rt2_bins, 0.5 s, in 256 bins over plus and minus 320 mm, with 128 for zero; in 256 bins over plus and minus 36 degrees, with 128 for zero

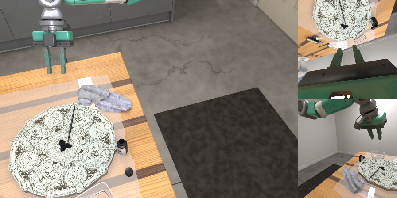R 154 -639 273, 59 -13 -80, 21 98 0, 33. Base. Camera 814 -501 884, -61 16 -78, 24 97 1

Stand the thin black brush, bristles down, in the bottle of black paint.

0 128 128 109 128 128 128 178 128 128 128
